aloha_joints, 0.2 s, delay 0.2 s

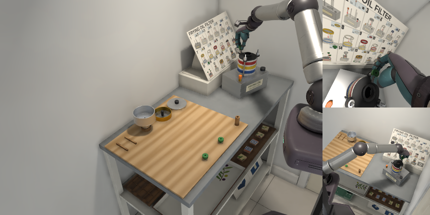R joints 65 57 10 53 1 35 -16, 451 -618 1113, -1 1 -100, 68 -74 -1, 17, tips 15 30 124, 24 61 125, 6 65 125, -10 40 62, -21 39 56. Torso joints 836. Base. Camera 198 854 1769, 39 -71 -59, -90 -42 -8
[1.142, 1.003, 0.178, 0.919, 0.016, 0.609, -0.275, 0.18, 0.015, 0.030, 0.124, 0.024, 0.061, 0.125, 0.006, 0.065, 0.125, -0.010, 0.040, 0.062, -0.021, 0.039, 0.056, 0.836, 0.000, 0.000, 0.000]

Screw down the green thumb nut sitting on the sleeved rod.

[0.717, 1.096, -0.507, 0.813, -0.045, 0.856, 0.912, 0.02, 0.017, 0.045, 0.119, 0.023, 0.053, 0.123, 0.006, 0.055, 0.122, -0.010, 0.041, 0.058, -0.021, 0.039, 0.053, 0.835, 0.000, 0.000, 0.000]
